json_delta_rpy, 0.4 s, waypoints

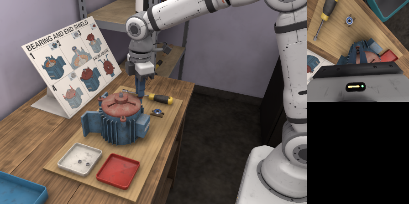R 566 18 157, -1 -1 -100, -80 60 1, 9. Camera 227 622 602, 35 -74 -57, -89 -46 5

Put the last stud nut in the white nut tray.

{"arm": {"position": {"x": -0.1, "y": 0.1, "z": -0.1}, "rotation": {"roll": 0.9, "pitch": -0.2, "yaw": 54.5}, "grip": 0.00}}
